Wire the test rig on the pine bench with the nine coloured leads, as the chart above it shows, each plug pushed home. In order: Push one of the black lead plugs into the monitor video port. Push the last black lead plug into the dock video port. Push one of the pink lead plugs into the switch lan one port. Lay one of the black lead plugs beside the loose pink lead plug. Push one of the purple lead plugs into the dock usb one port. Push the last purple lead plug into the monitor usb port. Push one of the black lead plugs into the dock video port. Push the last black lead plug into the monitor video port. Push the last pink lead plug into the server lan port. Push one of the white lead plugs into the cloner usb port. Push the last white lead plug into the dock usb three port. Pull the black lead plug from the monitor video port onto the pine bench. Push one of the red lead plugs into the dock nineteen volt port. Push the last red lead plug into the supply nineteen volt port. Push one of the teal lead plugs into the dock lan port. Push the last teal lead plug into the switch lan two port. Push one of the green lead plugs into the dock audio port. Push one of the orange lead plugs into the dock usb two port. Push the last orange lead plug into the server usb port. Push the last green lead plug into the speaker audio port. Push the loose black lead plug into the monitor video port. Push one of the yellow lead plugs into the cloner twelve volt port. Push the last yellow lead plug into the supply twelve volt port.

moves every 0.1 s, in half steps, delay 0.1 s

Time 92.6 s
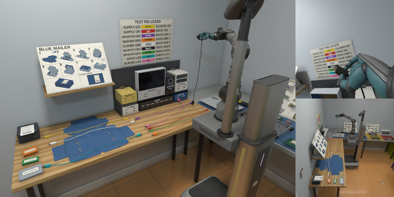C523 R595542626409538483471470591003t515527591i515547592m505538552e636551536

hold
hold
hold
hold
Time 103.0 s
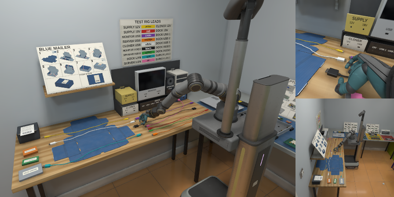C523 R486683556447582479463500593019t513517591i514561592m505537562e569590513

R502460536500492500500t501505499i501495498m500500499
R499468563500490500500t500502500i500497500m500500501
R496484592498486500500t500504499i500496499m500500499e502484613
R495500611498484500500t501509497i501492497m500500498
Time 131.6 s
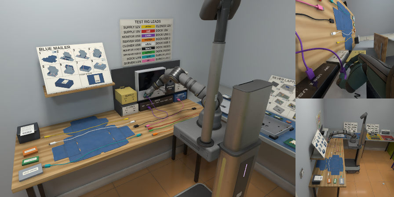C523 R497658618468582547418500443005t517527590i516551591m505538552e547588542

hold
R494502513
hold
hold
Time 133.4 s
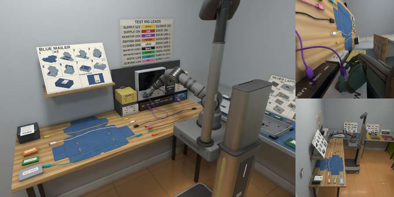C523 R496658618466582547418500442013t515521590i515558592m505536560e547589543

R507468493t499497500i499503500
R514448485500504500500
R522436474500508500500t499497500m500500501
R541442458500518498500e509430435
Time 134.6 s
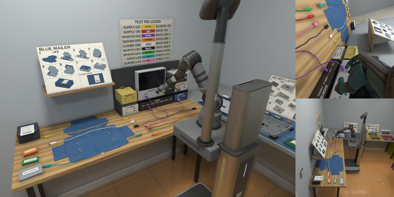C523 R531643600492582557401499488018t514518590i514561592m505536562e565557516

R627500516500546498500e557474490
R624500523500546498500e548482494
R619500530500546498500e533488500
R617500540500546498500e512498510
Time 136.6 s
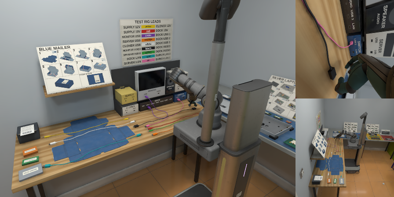C523 R599682624552582524458500591018t514518590i514561592m505536562e547592545

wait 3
R500500502
hold
hold
R503510504500502500500
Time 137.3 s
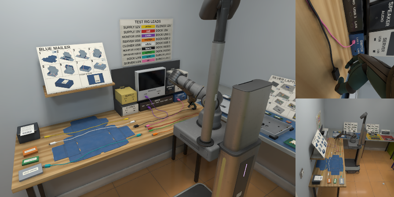C523 R599683624552582523459500591018t514518590i514561592m505536562e547593546

R505520507502504500500
R508528509502506500500
R507530507
R507528505
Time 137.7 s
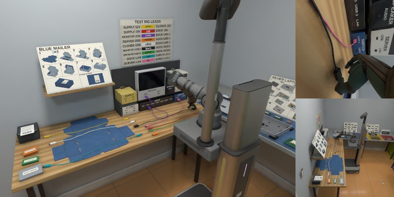C523 R599687626553582523461500592018t514518590i514561592m505536562e546598547

R505526503
R502518502
R500512500
hold
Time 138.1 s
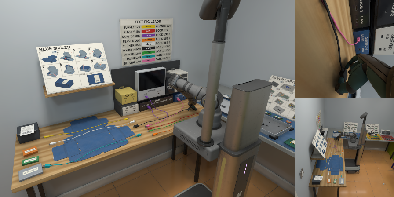C523 R600690626553582523462499592018t514518590i514561591m505536562e546601548

R500506500
hold
Rt500500501
hold
Rt500502501i500497501
Rt501504500i501495500
hold
Rt501504500
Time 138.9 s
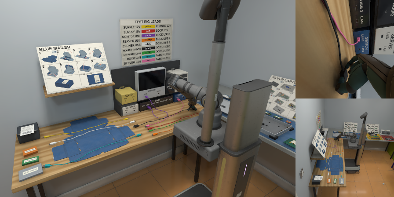C523 R600690626553582523462499592015t513520590i514560591m505536562e546601548

Ri501495500
hold
R502506500i500496501
Rt501502501i500496501
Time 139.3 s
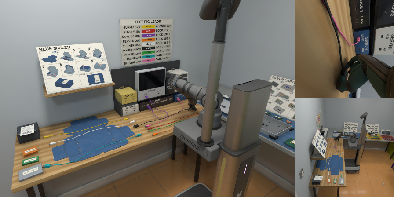C523 R600691626553582523461499592011t513523590i514556591m505536562e546601548

Ri500496500
Rt501500500i501495500
Rt501506497i501493497m500500499
Rt502514494i503486493m500500497
R502504498t503521489i504482488
R500488498t503520490i504482489m500500497
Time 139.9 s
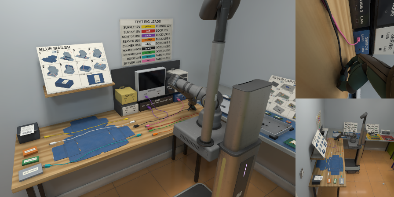C523 R600690626553582523461499592008t514524590i515554591m505536561e546601549

R497472496498496498500t503521489i503480489m500500497
R491454494500488498500t503519490i504482490
R480448489500480500500t502515492i503485492m500500497
R467446484500470500500t501511495i502489495e497454472
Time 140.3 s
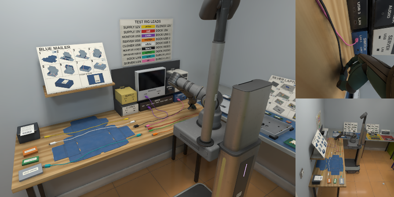C523 R599685625552582525458500591008t514524591i515553592m505536557e546595546

R455448477500464500500t501510495i502491495m500500497
R447454475500458500500
R442462474498456500500t501512494i502488494m500500498
R441474476498454500500t501514493i502486493m500501498
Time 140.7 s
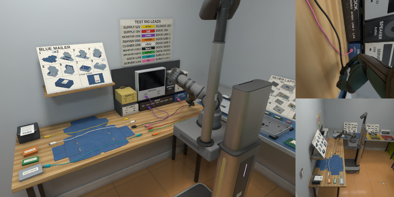C523 R591677622546582536439500579008t514524591i515554592m506536554e546587541

R441482476498452500500t502516492i503485491
R439490478500452500500t502518490i504483489m500501499e496494487
R439496478500452500500t501516492i503485491
R435500479500452502500t502518490i504483489
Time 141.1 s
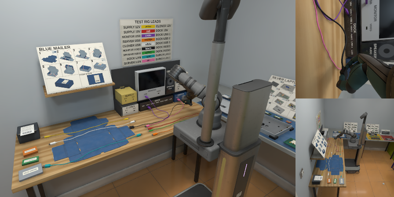C523 R580673618534582547419500558008t515524591i515554592m506537553e545585537

R437502479500452502500t501514493i502486492
R438500481498454502500t501510495i499490494m500501499
R438500481500454500500t501510496i500490495
R436500481500454500500t501509496e495506497
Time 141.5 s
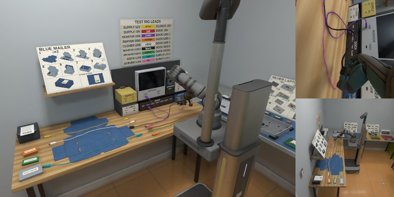C523 R568674614519582554406500533009t514524590i516553592m505538552e545584537

R436500481500452500500m500500501e493510497
R438500481498452500500e494510499
R438500483498452500500e496510503
R441504486498452500500
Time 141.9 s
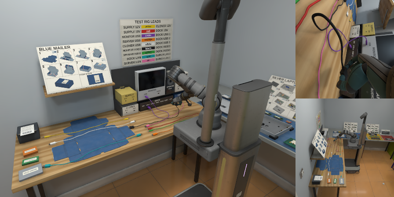C523 R556674611503582558400500504009t514524591i515553591m505538553e544586536

R440506494500452500500
R436514505500454502500
R428522519500454502500
R424536542500456500500t501511495i502490495
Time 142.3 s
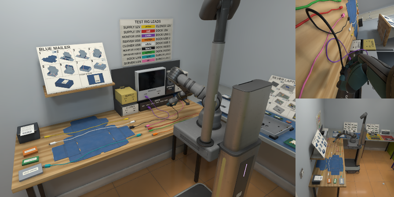C523 R544675610486582556403500476009t514524591i515553591m505538553e544590539

R425546558500460500500t501513494i502488494e507572552
R436542562500468500500t502515492i503486492e511572549
R451532553500476502500t502517491i503484490
R467518544500486502500t503519490i504482489
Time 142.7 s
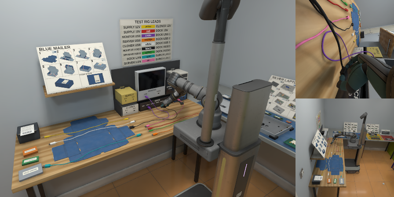C523 R531682619474582551412500453009t514524590i516553592m505538553e546602548

R476512537t503521488i503481487
R481506532500498500500
R485504527
R491502518t502518491i504484491
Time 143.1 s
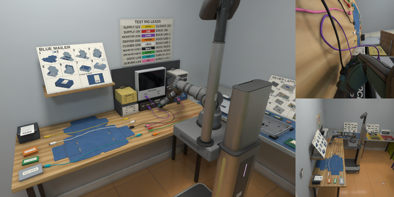C523 R526685626471582549414500449009t515524591i515553591m505538553e548606552

R496500511t501513493i503488493m500500499
Rt500510495i502491495
hold
hold
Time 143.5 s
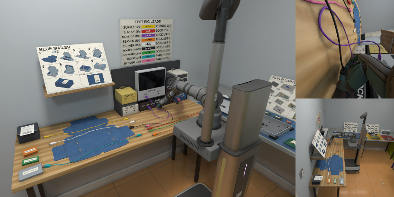C523 R525685628471582549414500449009t514524590i516553592m505538552e549607553

R499498506
R496496513500498500500
R493496518
R493496518
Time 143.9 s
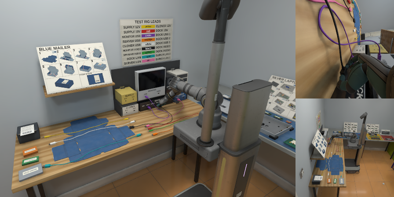C523 R525685629471582549414500449009t514524590i515554591m505538552e550608554

R493498516
R494498513
R495500509
hold
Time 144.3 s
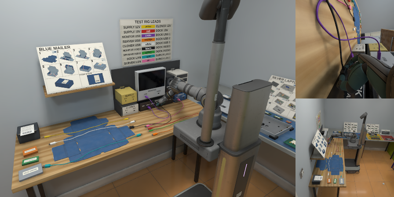C523 R524684631470582549414500448009t514524590i515554591m505538552e551609555

Rt501512495i502488494m500500501
Rt501514494i502486493
Rt501516492i502484491
Rt502519490i504482489
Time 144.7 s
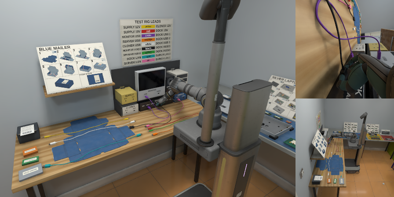C523 R523684631470582549414500448009t515524590i515554591m505538553e551609555

R499498504500498502500t502521489i503481488
R497500505500496502500
R497498509500494500500
R496500511500494500500t502521488
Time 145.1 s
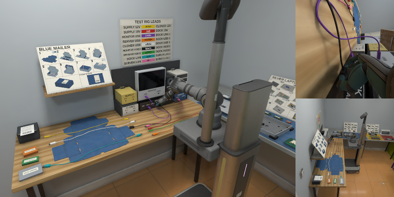C523 R523684632469582549415500447009t515524591i516553591m505538553e552610556

R494500513500494500500
R494500513500494500500
R492500514500494500500
R493500516
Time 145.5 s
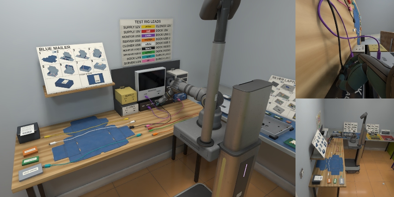C523 R523684633468582547417500444009t516524590i516553591m505538553e553611557

R492500514502496500500
R492500514
R494500511
R494500509500500502500
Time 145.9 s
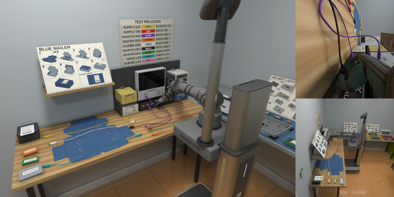C523 R522684634467582547419500442009t517524590i516553591m505538553e555613558

hold
hold
hold
R497500505500502500500
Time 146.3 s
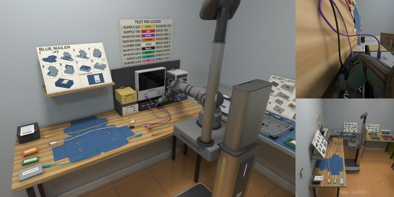C523 R522684634466582547419500442009t517524590i516553591m505538553e555613559

R497500507i503480487
R497500507500506500500
R495500507500506500500
R495500507500508500500
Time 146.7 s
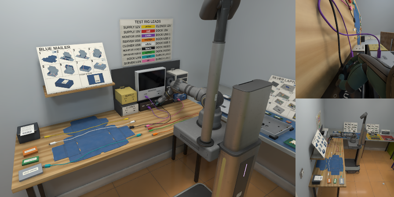C523 R522684635467582548417500444009t517524591i516553591m505538553e554613558

hold
hold
hold
R495498509
R496498511
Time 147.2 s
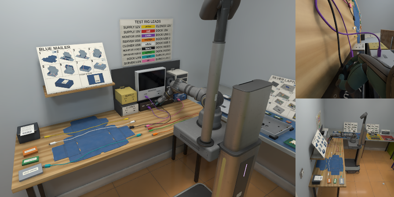C523 R521684635469582548416500446009t517524591i516553591m505538553e554612558

hold
hold
hold
R499500506
R500500502t499516492i502484491
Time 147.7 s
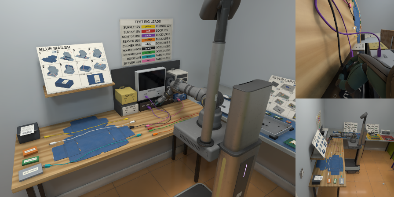C523 R521684635469582548416500446009t517524590i516553591m505538553e554612558

R502500500t499506498i500494498
Rt500499500i500501500
R502500500t500498500
Rt500497500i500502500
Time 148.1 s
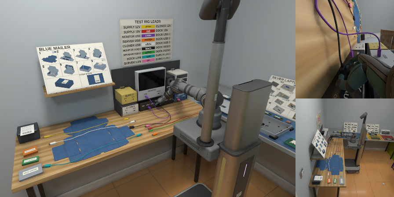C523 R522684635468582549416500446010t517523591i516555592m505538553e554612558

Rt500497500i500502500
Rt499495500i499506500m500499501
Rt498497500m500499504
Rm500500505
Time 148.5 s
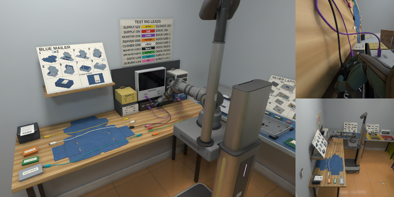C523 R522684635469582548416500446017t516519590i515560592m505537554e554612558

Rt498499500i499501500m500500505
Rm500500505
Rt499500500m500499504
R502498498m500499503
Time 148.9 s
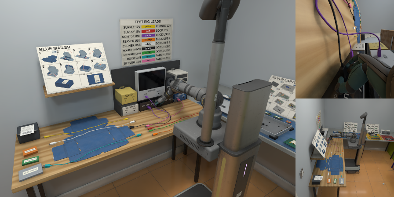C523 R522685635469582548416500446018t514518590i514561592m505537560e554612558

hold
Rm500500501
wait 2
R504484497
R505466491498502500500
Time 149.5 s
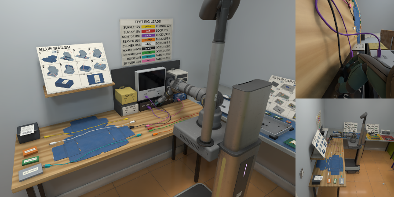C523 R522684634469582548416500446018t514518590i514561592m505537562e553611557

R509444484496504501500
R512428476494508501500
R514418465489514504500
R516412452483520507500e477424451
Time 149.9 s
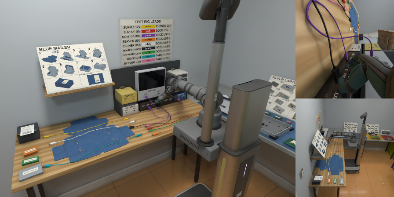C523 R523675631470582548414498448018t514518590i514561592m505537562e550601553

R518412440477526508500e480422445
R519410434473530509500e485418438
R516412430471534509500e492416434
R512416429470536512500
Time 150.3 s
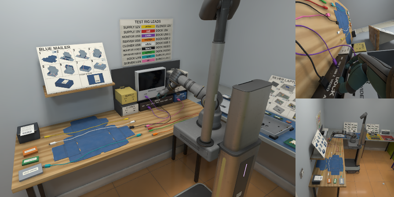C523 R526659621472587541408488464018t514518590i514561592m505537562e547587542

R501428427470536512500
R493438424470536512500
R482450420469534510500
R473462415469534510500
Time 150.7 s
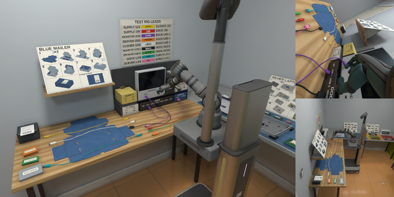C523 R526647607474591531403477488018t514518590i514561592m505537562e549573528

R464476411470534512500e519450411
R455486408470536512500e523456411
R445492408470536512500e525462412
R439496409470534512500e532466419
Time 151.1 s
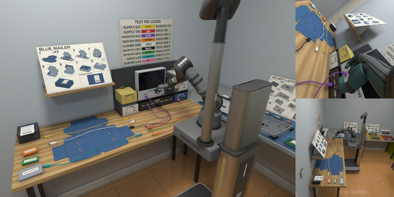C523 R520643591473594520406470514018t514518590i514561592m505537562e553565512

R432498415470534512500e532472429
R427500420469534510500e532480438
R418500429469534510500e525486447
R413500434472534511500e517494456
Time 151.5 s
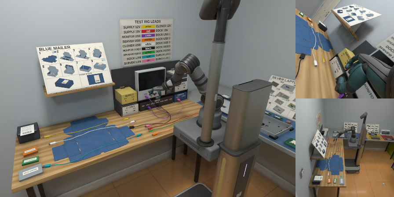C523 R507642575470595508413470539018t514518590i514561592m505537562e558561501

R411502443472536511500e504502465
R409508447472536511500e493508471
R417520454472536511500e479520475
R426534458472534511500e470528479
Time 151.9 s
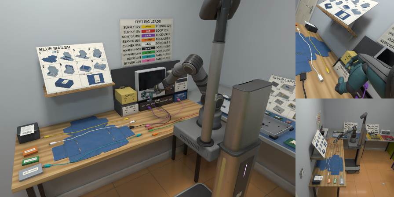C523 R491643564465594498426474562018t514518590i514561592m505537562e558562495

R443552465472534511500e457538477
R454568470472536511500e449546479
R469586475472536511500e443558476
R480598479472536511500e441568476
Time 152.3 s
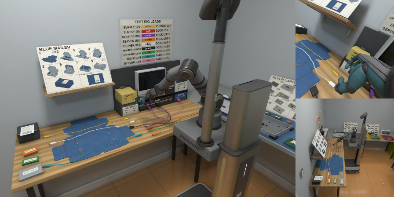C523 R480653558458590490443482580018t514518590i514561592m505537562e550569491

R489608482472534511500e441576478
R493610483473532511500e446578483
R493600485477528510500e455574488
R496586489481522507500e466564492
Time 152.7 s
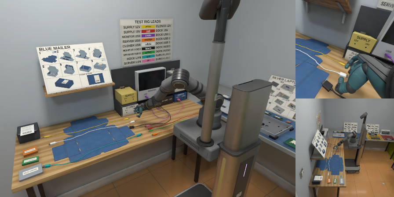C523 R477672554449585485462494592018t514518590i514561592m505537562e540582488

R497564494487516504500
R502546498492510503500
R500526500
R502512502
